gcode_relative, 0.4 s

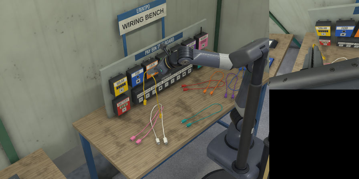R 404 349 418, 74 34 -57, 42 -91 0, 2. Base. Camera -602 1150 1242, 67 -46 -58, -62 -78 -8

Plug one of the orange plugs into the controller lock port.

G91 G1 X0.1 Y-3.5 Z47.7 A1.7 B-3.4 C3.8 S0.2
